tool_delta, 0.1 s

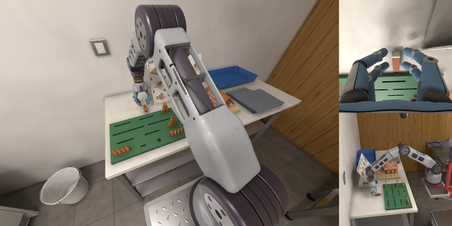R -180 486 618, 4 99 -10, 93 0 36, 32, tips 18 -24 147, 18 24 147, -18 24 147, -18 -24 147. Base. Camera 531, 0 69 72, 100 0 0

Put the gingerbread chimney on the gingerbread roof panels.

R501502514500500501501t500500500i500500500m500501500r500499500 B500500500
